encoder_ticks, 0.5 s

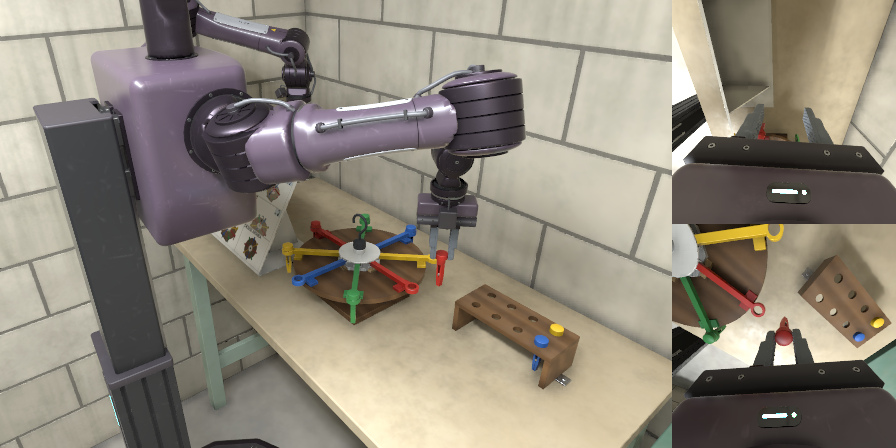R joints 108 48 -117 106 -74 8 98, 467 -229 219, 0 0 -100, 75 -66 0, 24. L joints 131 56 -138 103 -72 18 -139, 473 339 271, 0 0 -100, 100 0 0, 56. Torso joints 842. Base. Camera -182 -817 743, 49 73 -47, 83 -56 -1
3281,2592,713,3259,1212,2135,3168,24,3534,2682,476,3221,1225,2252,464,56,842,0,0,2048

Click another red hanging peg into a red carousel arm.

3273,2536,709,3324,1243,2119,3285,0,3535,2682,477,3222,1225,2252,464,56,842,0,0,2048
